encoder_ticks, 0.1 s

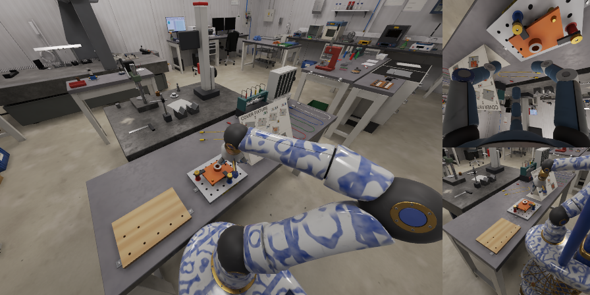R joints 134 49 129 138 -63 63 -3, 331 -212 208, 39 -31 -87, 86 47 22, 59, tips 0 -38 146, 32 19 146, -33 19 147. Torso joints 525. Base. Camera 5 100 685, 58 -45 -68, -62 -79 0
3577,2605,3513,3620,1335,2764,2011,59,0,-38,146,32,19,146,-33,19,147,525,0,0,2048

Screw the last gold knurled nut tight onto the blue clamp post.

done
